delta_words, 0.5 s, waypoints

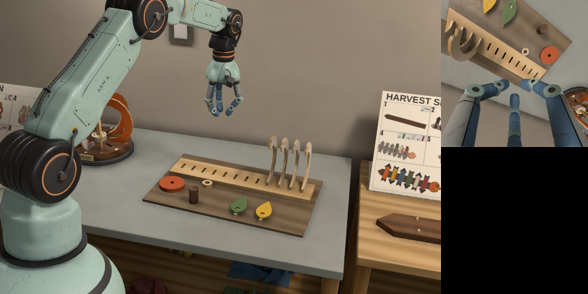R 22 597 1406, 0 100 -1, -95 0 31, 22, tips 0 -19 147, 17 10 147, -17 10 147. Base. Camera 831, 1 45 89, 100 -3 0

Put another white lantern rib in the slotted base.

R right 139 down 15 near 39 cw 1 open 1t500499500i500500500m500500500 B500500500
